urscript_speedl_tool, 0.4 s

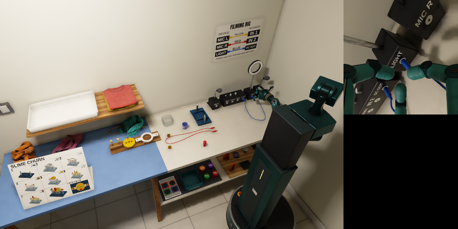R 710 1311 1653, -26 61 75, 21 79 -57, 23, tips 0 -20 136, 17 10 136, -17 10 136. Base. Camera 2196, -2 68 74, 100 2 0

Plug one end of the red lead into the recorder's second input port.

speedl(in_tool([-0.008, 0.002, -0.047, 0.47, 0.44, 0.24]), a=5)
rq_move(213)
set_thumb([0.000, 0.000, 0.000])
set_index([0.000, 0.000, 0.000])
set_middle([0.000, 0.000, 0.000])
set_base([0.000, 0.000, 0.000])
